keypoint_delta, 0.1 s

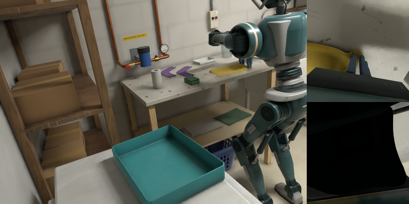R 610 496 1638, 2 100 2, 96 -3 28, 3. L 594 494 1739, 3 100 3, 95 -4 30, 11. Base. Camera 1390, -5 38 92, 99 14 0

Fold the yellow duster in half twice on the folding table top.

R498507500496499497505499500 L494509501494500496504499499 B500500500
